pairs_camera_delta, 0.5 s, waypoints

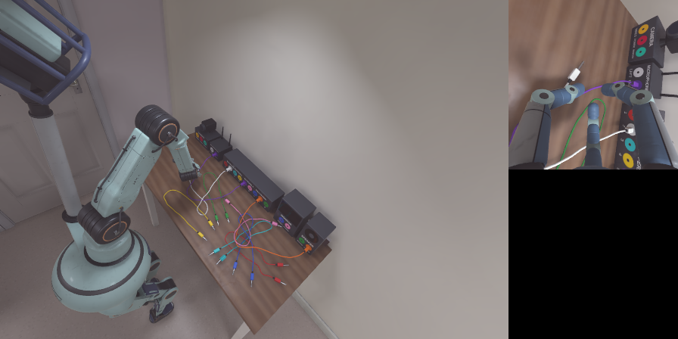R -347 -2 1290, -20 -6 98, 89 -44 15, 29, tips 0 -23 147, 19 11 146, -19 11 147. Base. Camera 1889, 18 -67 -72

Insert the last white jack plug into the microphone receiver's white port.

position x=-23 y=+36 z=+33 rotation rx=-0.5 ry=-8.4 rz=-8.8 grip=-1 thumb thumb_x=+0 thumb_y=+1 thumb_z=+0 index index_x=+0 index_y=+0 index_z=+0 middle middle_x=+1 middle_y=+1 middle_z=+0 | base forward=+0 left=+0 turn_left=+0.0
